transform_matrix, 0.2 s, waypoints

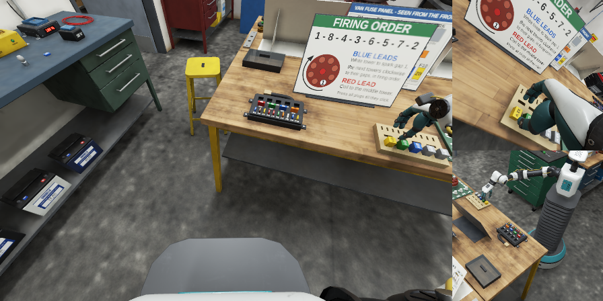R 494 -601 92, 0 0 -100, 94 -35 0, 39, tips 15 20 124, 24 74 125, 6 74 125, -10 41 66, -21 39 60. Base. Camera 101 -7 531, 59 0 -81, -1 -100 0
matrix: 0.353 0.936 0.001 0.494 0.936 -0.353 -0.004 -0.601 -0.004 0.002 -1.000 0.092; gripper: 0.039; thumb: 0.015 0.020 0.124; index: 0.024 0.074 0.125; middle: 0.006 0.074 0.125; ring: -0.010 0.041 0.066; little: -0.021 0.039 0.060
base: 0.000 0.000 0.000

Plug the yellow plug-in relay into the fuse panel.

matrix: 0.353 0.936 0.001 0.495 0.936 -0.353 -0.004 -0.600 -0.003 0.002 -1.000 0.091; middle: 0.006 0.073 0.125; ring: -0.010 0.041 0.065; little: -0.021 0.039 0.059
